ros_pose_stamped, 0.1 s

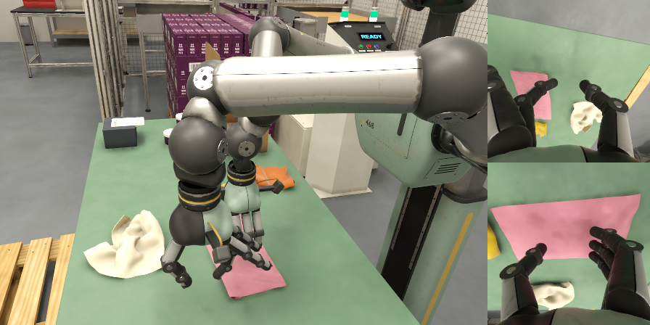R 526 86 56, 0 1 -100, -8 100 1, 68, tips 0 -46 145, 23 40 147, 0 41 147, -23 41 147. L 642 274 149, -1 0 -100, 100 8 -1, 34, tips 0 27 145, 23 -103 129, 0 -25 146, -23 -103 129. Base. Camera 708 689 587, -26 -84 -48, -96 27 4
right_pose: {position: {x: 0.5258, y: 0.0861, z: 0.0562}, orientation: {x: 0.038, y: -0.999, z: -0.005, w: 0.001}}
right_gripper: {position: 0.0684}
right_thumb: {thumb_x: 0.0000, thumb_y: -0.0455, thumb_z: 0.1453}
right_index: {index_x: 0.0230, index_y: 0.0405, index_z: 0.1467}
right_middle: {middle_x: 0.0000, middle_y: 0.0406, middle_z: 0.1468}
right_ring: {ring_x: -0.0230, ring_y: 0.0414, ring_z: 0.1470}
left_pose: {position: {x: 0.6417, y: 0.2741, z: 0.1494}, orientation: {x: -0.680, y: -0.733, z: 0.002, w: 0.003}}
left_gripper: {position: 0.0343}
left_thumb: {thumb_x: 0.0000, thumb_y: 0.0267, thumb_z: 0.1448}
left_index: {index_x: 0.0230, index_y: -0.1028, index_z: 0.1291}
left_middle: {middle_x: 0.0000, middle_y: -0.0253, middle_z: 0.1464}
left_ring: {ring_x: -0.0230, ring_y: -0.1027, ring_z: 0.1291}
base: {forward: 0.0000, left: 0.0000, turn_left: 0.000}

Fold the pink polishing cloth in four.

right_pose: {position: {x: 0.5251, y: 0.0860, z: 0.0443}, orientation: {x: 0.038, y: -0.999, z: -0.005, w: 0.000}}
right_gripper: {position: 0.0686}
right_thumb: {thumb_x: 0.0000, thumb_y: -0.0441, thumb_z: 0.1453}
right_index: {index_x: 0.0230, index_y: 0.0420, index_z: 0.1467}
right_middle: {middle_x: 0.0000, middle_y: 0.0421, middle_z: 0.1467}
right_ring: {ring_x: -0.0230, ring_y: 0.0426, ring_z: 0.1470}
left_pose: {position: {x: 0.6417, y: 0.2740, z: 0.1493}, orientation: {x: -0.680, y: -0.733, z: 0.002, w: 0.003}}
left_gripper: {position: 0.0345}
left_thumb: {thumb_x: 0.0000, thumb_y: 0.0266, thumb_z: 0.1449}
left_index: {index_x: 0.0230, index_y: -0.1027, index_z: 0.1291}
left_middle: {middle_x: 0.0000, middle_y: -0.0257, middle_z: 0.1465}
left_ring: {ring_x: -0.0230, ring_y: -0.1022, ring_z: 0.1292}
base: {forward: 0.0001, left: 0.0000, turn_left: 0.000}
